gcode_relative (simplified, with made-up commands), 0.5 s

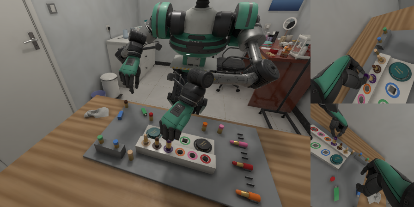R 428 -219 972, 0 0 -100, 100 1 0, 18, tips 15 24 124, 15 70 125, 6 43 75, -10 40 66, -21 39 59. L 593 -12 907, -2 0 -100, -87 50 1, 1, tips 15 -35 124, 16 -58 126, 7 -44 74, -10 -40 66, -21 -39 59. Base. Camera 928 51 1292, -77 -26 -59, -32 95 0

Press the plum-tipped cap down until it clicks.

T1 G91 G1 X0.0 Y0.0 Z0.0 A0.0 B0.0 C0.0 S17.9
T2 G91 G1 X-0.5 Y0.6 Z-20.5 A0.0 B0.0 C0.0 S0.0
T2 M100 (thumb) 0.7 -17.1 -5.4
T2 M100 (index) 2.9 16.7 -5.9
T2 M100 (middle) -0.1 0.0 -2.6
T2 M100 (ring) 0.1 -0.3 -2.7
T2 M100 (little) 0.4 -0.2 -3.2
